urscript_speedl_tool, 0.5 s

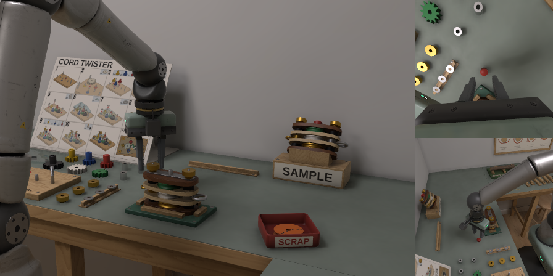R -130 366 1177, 0 100 0, 96 0 29, 36. Camera 435, 0 25 97, 100 -1 0

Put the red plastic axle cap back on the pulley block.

speedl(in_tool([0.001, 0.001, 0.025, 0.00, 0.00, -0.09]), a=5)
rq_move(172)
